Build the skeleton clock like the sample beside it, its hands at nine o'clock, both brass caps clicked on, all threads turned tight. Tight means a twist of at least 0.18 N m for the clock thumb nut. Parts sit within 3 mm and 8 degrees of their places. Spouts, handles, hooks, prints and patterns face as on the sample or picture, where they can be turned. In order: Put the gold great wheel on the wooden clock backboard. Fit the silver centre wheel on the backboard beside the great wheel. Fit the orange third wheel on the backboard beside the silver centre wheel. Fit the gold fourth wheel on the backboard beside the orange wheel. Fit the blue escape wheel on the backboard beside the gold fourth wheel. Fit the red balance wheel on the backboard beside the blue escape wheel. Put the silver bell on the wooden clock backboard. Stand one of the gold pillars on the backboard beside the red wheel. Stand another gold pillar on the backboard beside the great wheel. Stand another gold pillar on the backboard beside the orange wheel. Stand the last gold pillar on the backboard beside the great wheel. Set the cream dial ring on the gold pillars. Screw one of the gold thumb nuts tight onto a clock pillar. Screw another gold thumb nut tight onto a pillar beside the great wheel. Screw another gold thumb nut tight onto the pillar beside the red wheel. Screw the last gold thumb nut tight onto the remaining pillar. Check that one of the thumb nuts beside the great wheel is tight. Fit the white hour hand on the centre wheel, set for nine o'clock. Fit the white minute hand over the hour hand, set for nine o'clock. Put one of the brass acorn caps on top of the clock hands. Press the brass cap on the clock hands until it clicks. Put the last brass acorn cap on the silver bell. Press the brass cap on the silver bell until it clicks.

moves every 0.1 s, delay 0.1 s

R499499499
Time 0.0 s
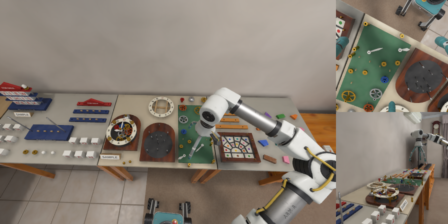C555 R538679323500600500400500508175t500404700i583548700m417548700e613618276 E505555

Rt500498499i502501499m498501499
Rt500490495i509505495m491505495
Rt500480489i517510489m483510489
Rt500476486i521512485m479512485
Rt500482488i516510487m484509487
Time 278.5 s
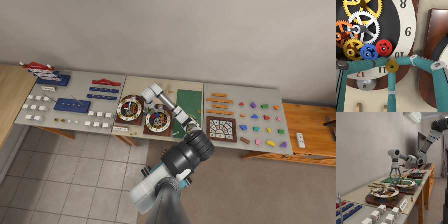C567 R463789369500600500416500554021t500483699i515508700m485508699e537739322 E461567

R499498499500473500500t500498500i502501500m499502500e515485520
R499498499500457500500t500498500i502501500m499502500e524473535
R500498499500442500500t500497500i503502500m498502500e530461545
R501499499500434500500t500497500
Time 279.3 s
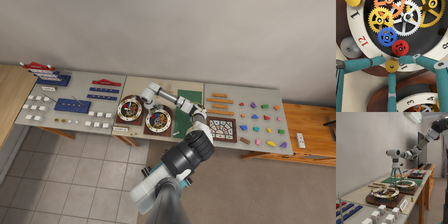C567 R463789369500600500422501438032t500478699i519511700m481511700e548721342 E461567

R500499499500431500500
R500499499500431500500t500500501
R500498499499431500500
R500499499499431500500
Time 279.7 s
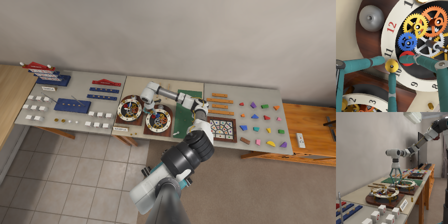C567 R463789369500600501497501400033t500478699i520511700m481512700e550714347 E461567

R500499498500431500500
R500498498500431500500
R500498498500431500500
R500498499500431500500
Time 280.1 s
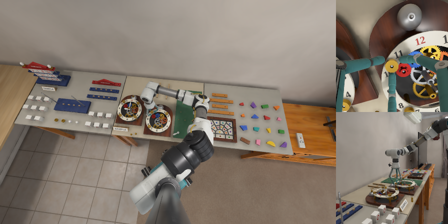C567 R463789369500600500574500432033t500478700i520511700m481512700e550708351 E461567

R500499499500431500500
R500499499500431500500
R500499498500431500500
R500499499500431500500e501491505
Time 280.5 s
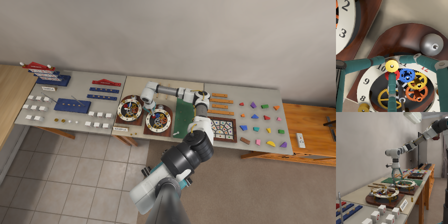C567 R463789369500600501599500511033t500478700i520511700m481512700e550703354 E461567

R499498499499431500500
R500499498499431500500
R500498499500431500500
R500499498500431500500
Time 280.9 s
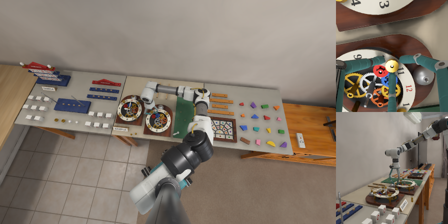C567 R463789369500600500556500583033t500478700i520511700m481512700e550700356 E461567

R500498499500430500500
R500499499500430500500
R500499499500438500500
R500499499500460500500
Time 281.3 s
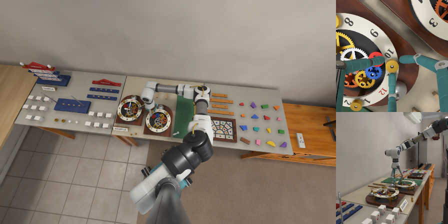C567 R463789369500600500484500599033t500478700i520511700m481512700e550697358 E461567

R499498498500481500500
hold
hold
R500499499
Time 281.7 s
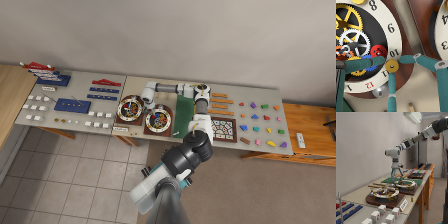C567 R463789369500600500450500586033t500478700i520511700m481512700e550696358 E461567

R500499499500501500500t500505500i496498500m504497500
R500499499500502500500t500506500i495497500m505497500
R500499498500504500500t500506500m505497500
R500499498500505500500t500506500i495497500m505497500
R500499499500506500500t500501500i499500500m501499500
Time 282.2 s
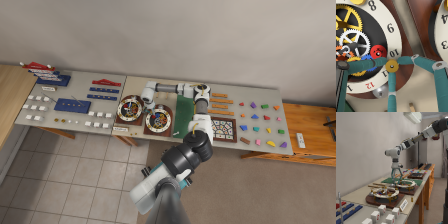C567 R463789369500600500452500588023t500483700i516509700m484509700e550696358 E461567

R500499499500510500500t500506498i493496497m507495497
R500499499500519500500t500511495i486493494m513491494
R500499498500538500500t500516494i481490492m518488492
R500498499501555500500t500515495i482490493
